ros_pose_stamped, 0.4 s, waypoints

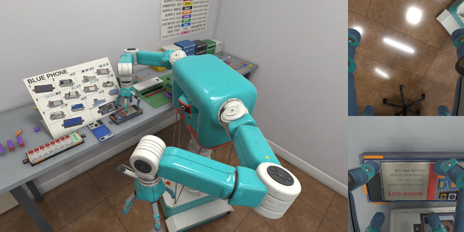R 369 -223 65, 0 1 -100, 91 -40 0, 86, tips 0 -50 124, 50 0 123, 0 49 123, -50 0 123. L 423 413 155, 0 0 -100, 0 -100 0, 126, tips 0 73 123, 73 0 123, 0 -73 123, -73 0 123. Base. Camera 500 718 729, -31 -72 -62, -93 36 6
right_pose: {position: {x: 0.3691, y: -0.2226, z: 0.0646}, orientation: {x: -0.838, y: -0.546, z: -0.003, w: 0.001}}
right_gripper: {position: 0.0859}
right_thumb: {thumb_x: 0.0000, thumb_y: -0.0499, thumb_z: 0.1236}
right_index: {index_x: 0.0497, index_y: 0.0000, index_z: 0.1232}
right_middle: {middle_x: 0.0000, middle_y: 0.0494, middle_z: 0.1233}
right_ring: {ring_x: -0.0496, ring_y: 0.0000, ring_z: 0.1234}
left_pose: {position: {x: 0.4234, y: 0.4134, z: 0.1552}, orientation: {x: 1.000, y: 0.000, z: -0.001, w: 0.000}}
left_gripper: {position: 0.1261}
left_thumb: {thumb_x: 0.0000, thumb_y: 0.0727, thumb_z: 0.1231}
left_index: {index_x: 0.0728, index_y: 0.0000, index_z: 0.1231}
left_middle: {middle_x: 0.0000, middle_y: -0.0728, middle_z: 0.1231}
left_ring: {ring_x: -0.0728, ring_y: 0.0000, ring_z: 0.1231}
base: {forward: 0.0000, left: 0.0000, turn_left: 0.000}

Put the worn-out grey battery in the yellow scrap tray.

right_pose: {position: {x: 0.3731, y: -0.2189, z: 0.0622}, orientation: {x: -0.839, y: -0.544, z: -0.007, w: -0.001}}
right_gripper: {position: 0.0858}
right_thumb: {thumb_x: 0.0000, thumb_y: -0.0506, thumb_z: 0.1236}
right_index: {index_x: 0.0500, index_y: 0.0000, index_z: 0.1232}
right_middle: {middle_x: 0.0000, middle_y: 0.0498, middle_z: 0.1233}
right_ring: {ring_x: -0.0500, ring_y: 0.0000, ring_z: 0.1234}
left_pose: {position: {x: 0.4228, y: 0.4136, z: 0.1552}, orientation: {x: 1.000, y: 0.000, z: 0.000, w: 0.000}}
base: {forward: 0.0002, left: 0.0000, turn_left: 0.001}
